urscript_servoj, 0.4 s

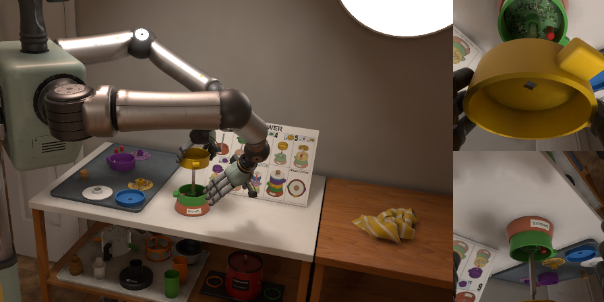R joints 96 30 -125 81 -31 30 -32, 604 -86 168, -4 54 -84, -100 -7 0, 126, tips 0 -75 145, 23 74 147, 0 74 147, -23 74 147. L joints 103 -6 -132 64 -81 21 157, 593 122 213, -2 43 -90, -100 -6 0, 105, tips 0 63 145, 23 -57 146, 0 -59 146, -23 -55 147. Torso joints 845. Base. Camera -217 -1292 937, 51 76 -39, 84 -53 6
servoj([1.6692, 0.5227, -2.1861, 1.4079, -0.5334, 0.5207, -0.5649]) # right
rq_move(0) # right
set_thumb([0.000, -0.075, 0.145]) # right
set_index([0.023, 0.074, 0.147]) # right
set_middle([0.000, 0.074, 0.147]) # right
set_ring([-0.023, 0.074, 0.147]) # right
servoj([1.7915, -0.1081, -2.2979, 1.1241, -1.4156, 0.3686, 2.7477]) # left
rq_move(43) # left
set_thumb([0.000, 0.063, 0.145]) # left
set_index([0.023, -0.057, 0.146]) # left
set_middle([0.000, -0.059, 0.146]) # left
set_ring([-0.023, -0.055, 0.147]) # left
set_torso([0.845])
set_base([0.000, 0.000, 0.0000])

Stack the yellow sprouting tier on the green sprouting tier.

servoj([1.7322, -0.1182, -2.3140, 1.0855, -1.3876, 0.3381, 2.7525]) # left
rq_move(74) # left
set_thumb([0.000, 0.049, 0.147]) # left
set_index([0.023, -0.049, 0.147]) # left
set_middle([0.000, -0.049, 0.148]) # left
set_ring([-0.023, -0.050, 0.148]) # left
set_base([0.000, 0.000, 0.0002])
